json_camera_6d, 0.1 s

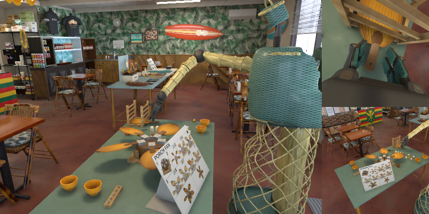R -74 92 2088, -35 80 49, 23 -44 87, 54. Base. Camera 1491, -2 -96 -27
{"arm": {"position": [-0.074, 0.092, 2.088], "rotation": [-0.909, -0.416, 0.030, 0.228, -0.435, 0.871], "gripper": 0.054}, "base": [0.000, 0.000, 0.000]}

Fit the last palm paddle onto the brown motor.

{"arm": {"position": [-0.075, 0.095, 2.089], "rotation": [-0.909, -0.416, 0.031, 0.229, -0.435, 0.871], "gripper": 0.054}, "base": [0.000, 0.000, 0.000]}
